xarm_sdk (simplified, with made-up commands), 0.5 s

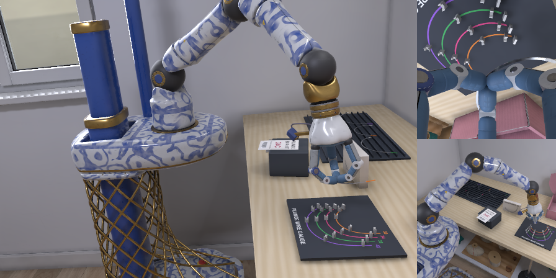R 490 -426 92, 13 -20 -97, 92 39 4, 2, tips 0 -9 133, 7 5 132, -7 5 132. Base. Camera 308 -1174 480, -11 94 -33, 99 8 -10
arm.set_servo_cartesian([489.7, -425.6, 92.0, 177.5, 13.5, 112.3])
arm.set_gripper_position(9)
arm.move_thumb(0.0, -8.9, 132.6)
arm.move_index(7.4, 4.9, 132.4)
arm.move_middle(-6.8, 5.1, 132.0)
base.move(0.0, 0.0, 0.0)

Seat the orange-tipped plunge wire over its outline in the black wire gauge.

arm.set_servo_cartesian([483.1, -457.5, 47.9, 183.5, 0.2, 115.3])
arm.set_gripper_position(0)
arm.move_thumb(0.0, -7.1, 131.6)
arm.move_index(5.5, 3.5, 130.6)
arm.move_middle(-5.0, 2.9, 130.2)
base.move(-0.1, 0.1, 0.0)
